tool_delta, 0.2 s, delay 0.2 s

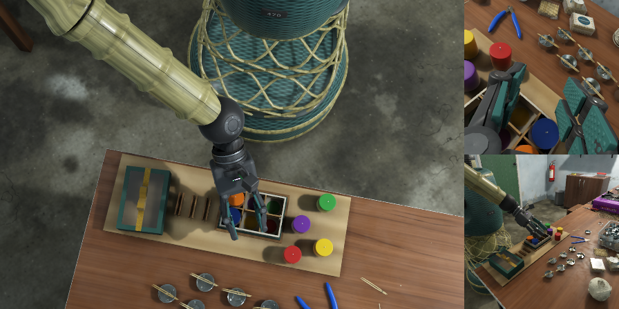R 30 1136 141, 21 64 -74, -96 0 -27, 48. Camera 1236, 0 97 24, 100 0 0

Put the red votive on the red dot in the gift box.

R541437553500503500512
